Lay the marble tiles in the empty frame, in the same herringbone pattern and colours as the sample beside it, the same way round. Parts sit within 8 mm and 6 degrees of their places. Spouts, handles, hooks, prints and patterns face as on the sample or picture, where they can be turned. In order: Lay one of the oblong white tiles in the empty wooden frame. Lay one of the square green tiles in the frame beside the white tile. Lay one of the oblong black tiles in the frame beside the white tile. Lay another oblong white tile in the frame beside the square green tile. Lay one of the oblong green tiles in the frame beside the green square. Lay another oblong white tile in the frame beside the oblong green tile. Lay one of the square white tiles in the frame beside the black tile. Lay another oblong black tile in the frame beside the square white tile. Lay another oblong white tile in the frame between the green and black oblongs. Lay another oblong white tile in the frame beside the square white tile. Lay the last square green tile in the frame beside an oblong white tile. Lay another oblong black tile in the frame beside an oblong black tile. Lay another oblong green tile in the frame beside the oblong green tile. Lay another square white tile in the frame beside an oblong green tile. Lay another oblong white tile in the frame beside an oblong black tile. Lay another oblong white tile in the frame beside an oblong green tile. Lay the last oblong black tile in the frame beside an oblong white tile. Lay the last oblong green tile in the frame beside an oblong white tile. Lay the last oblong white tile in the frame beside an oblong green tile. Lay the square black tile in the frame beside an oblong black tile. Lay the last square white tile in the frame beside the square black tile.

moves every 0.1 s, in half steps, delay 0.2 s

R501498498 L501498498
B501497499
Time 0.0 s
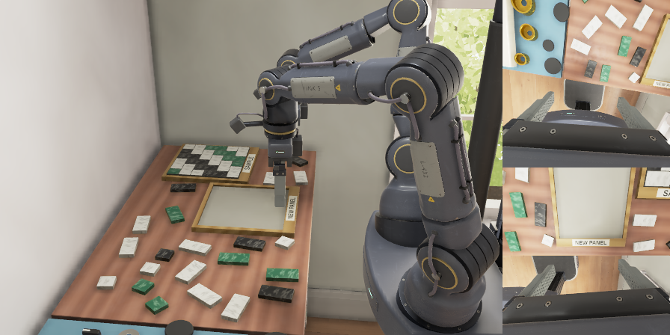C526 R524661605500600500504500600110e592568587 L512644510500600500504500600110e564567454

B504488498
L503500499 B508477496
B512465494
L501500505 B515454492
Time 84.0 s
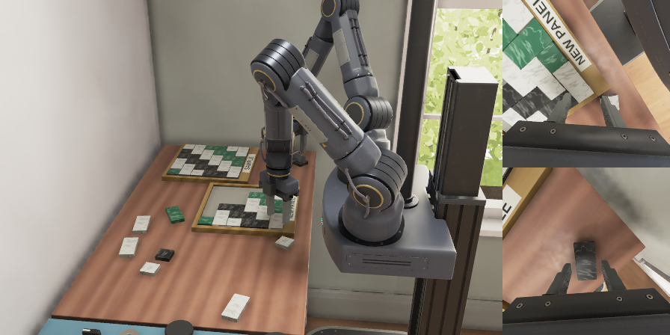C526 R535710696500600500575500566052e564580678 L516706578499600499572500431052e514582535

L515516455501476498500
L508508479500488500500
L503502490
hold
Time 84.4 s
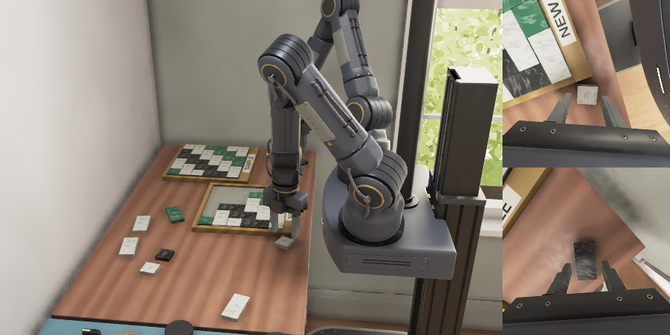C526 R535710696500600500575500566052e564580678 L519709568500600500584500446052e516580533

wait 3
L500500500
hold
hold
L501500498
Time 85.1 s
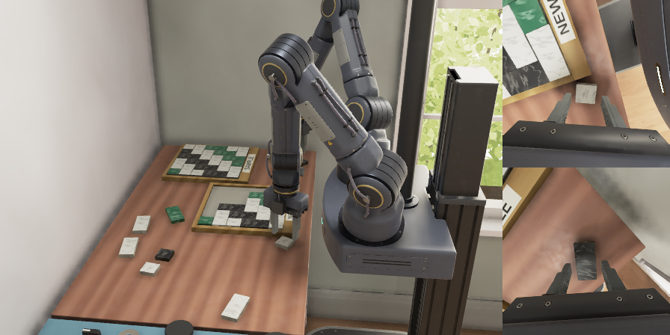C526 R535710696500600500575500566052e564580678 L518709568500600500584500446052e516580533

hold
L501502498
L501510498
L502518497
L502522497
L503522499
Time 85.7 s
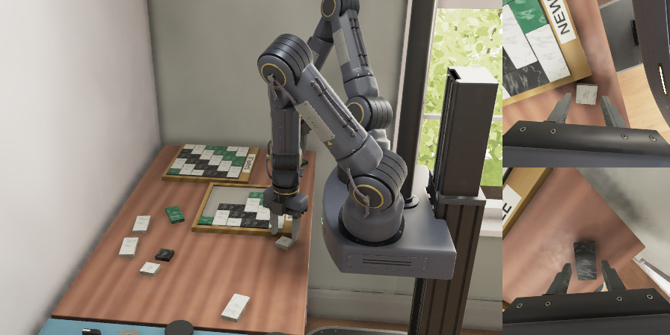C526 R535710696500600500575500566052e564580678 L518710568500600500584500446052e516581534

L503516499
L501508498500500500479
hold
hold
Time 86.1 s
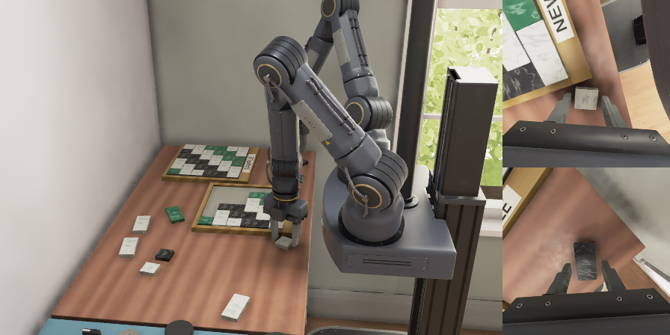C526 R535710696500600500575500566052e564580678 L519715568500600500584500446052e514583540

hold
hold
hold
L501496498
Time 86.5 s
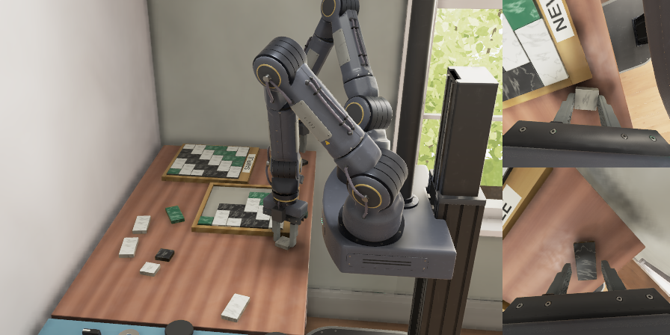C526 R535710696500600500575500566052e564580678 L518715568500600500584500446039e514583540

L501482498
L502466501500498500490
L499454509500490500500
L498452522500480500500
L495462544500462500500
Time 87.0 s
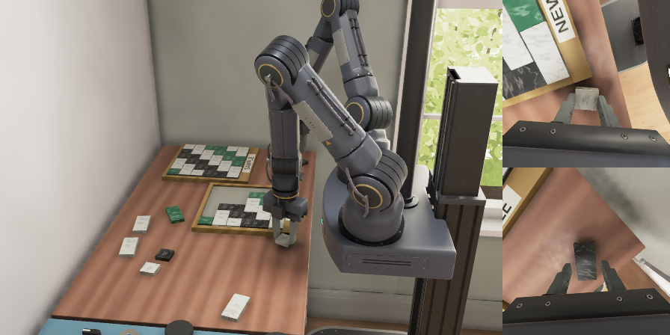C526 R535710696500600500575500566052e564580678 L518711568500600500585500447038e516581534

L493474563497446501500
L490486580496434502500
L489492589496426502500
L490496592498422503500
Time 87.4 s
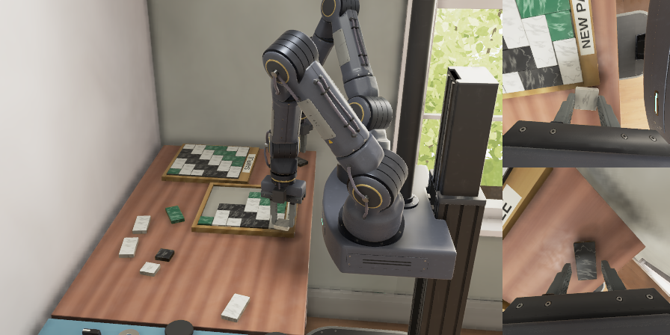C526 R535710696500600500575500566052e564580678 L517704576500600499595500469038e519579535

L489498593498422503500
L489500593497422505500
L489500593497422505500
L489498593496420507500
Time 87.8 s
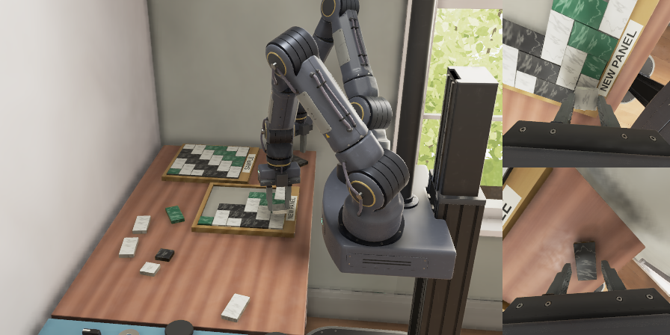C526 R535710696500600500575500566052e564580678 L515703595499600496597502522038e521581552

L487498592498420508500
L489500593498422508500
L490504592498424508500
L491510585498428508500
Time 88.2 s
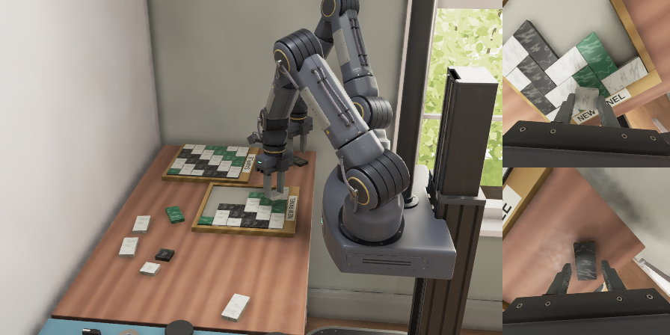C526 R535710696500600500575500566052e564580678 L512703617499600492565507575038e527588573

L490512571499438509500
L493512551499456506500
L496510535501470503500
L500506516502484501500
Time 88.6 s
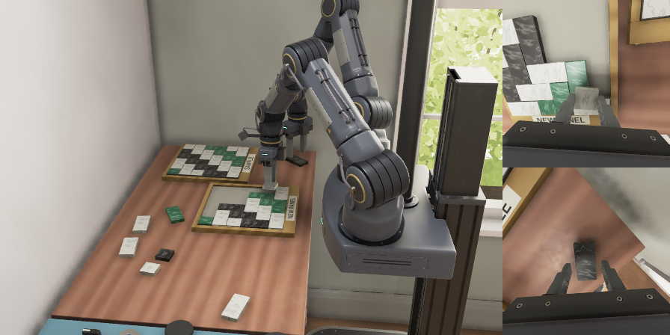C526 R535710696500600500575500566052e564580678 L510705632498599489527511596038e531594584

hold
hold
hold
hold
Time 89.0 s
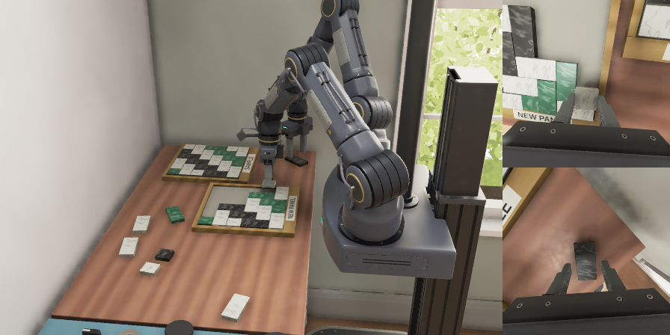C526 R535710696500600500575500566052e564580678 L510707637498599489513511599038e532598588

hold
L501506498
L501514498497502501500
L501520498
L503520499
L504516498
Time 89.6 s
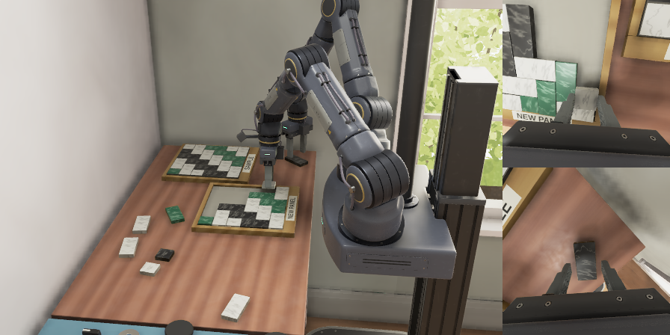C526 R535710696500600500575500566052e564580678 L510709637498599488513512598038e532600589

L505510496500500500510
L504504498500500500508
hold
hold
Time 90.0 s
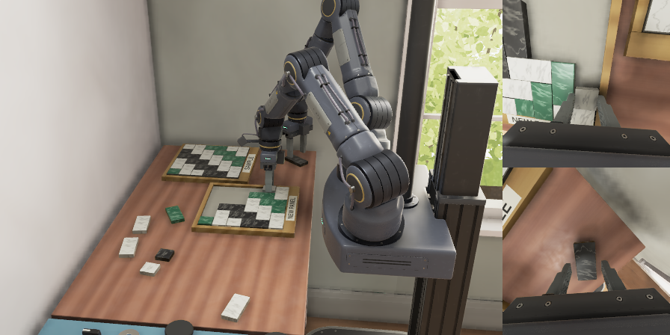C526 R535710696500600500575500566052e564580678 L510712637498599487514513598038e532601590

R501498498
hold
L501498498
L501490498
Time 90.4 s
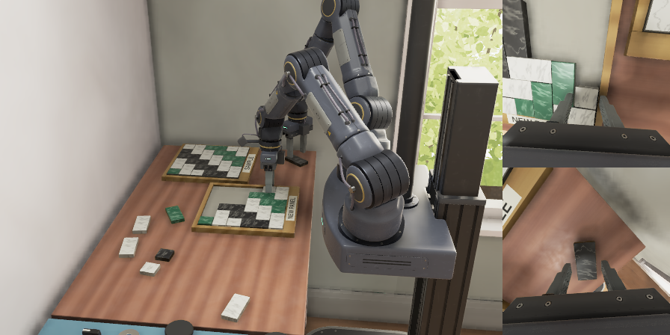C526 R535710696500600500575500566052e564580678 L510712637498599487514513598046e532601590

L499480497500500500540
L489472491502498501540e490486482
L472470484502498501540
L447476471502498501540
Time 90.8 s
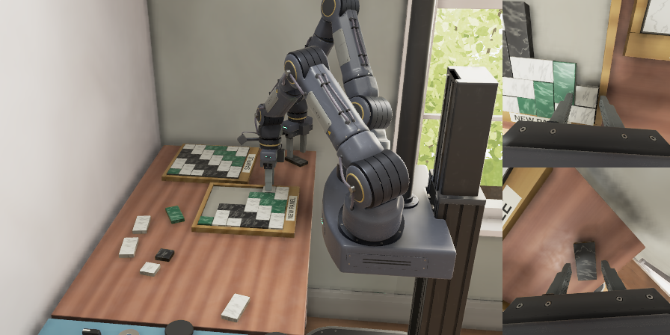C526 R535710696500600500575500566052e564580678 L510709637498599487514513598046e532600589

L427484462503496502535
L406490454505496503500
L398494449503496502500
L391496445503496502500
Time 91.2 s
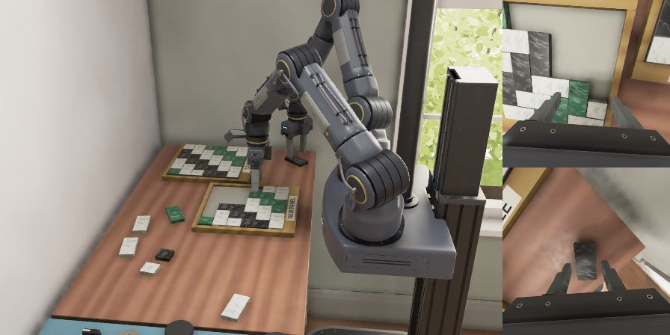C526 R535710696500600500575500566052e564580678 L498705631498599490511511599092e527597583

L388498443504496505500
L389500444504496505500
L390498446505494503500
L391498445505494503500
